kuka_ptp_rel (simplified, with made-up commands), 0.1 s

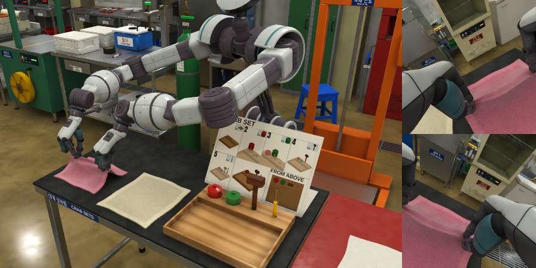R joints 80 48 -65 87 -117 52 -160, 838 -248 894, -3 10 -100, 95 31 0, 0, tips 22 37 153, 27 57 153, 9 56 79. L joints 103 20 -102 94 42 -77 107, 773 -70 894, 4 -10 -99, -94 -33 0, 0, tips 22 -44 153, 25 -66 153, 9 -55 79. Torso joints 491. Base. Camera 1249 1217 1695, -54 -71 -45, -80 61 -1

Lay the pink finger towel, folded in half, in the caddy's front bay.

R: PTP_REL {A1 1.27, A2 0.35, A3 0.39, A4 1.22, A5 0.55, A6 1.86, A7 0.65}
L: PTP_REL {A1 1.35, A2 0.81, A3 0.94, A4 1.28, A5 1.46, A6 -1.09, A7 -0.75}
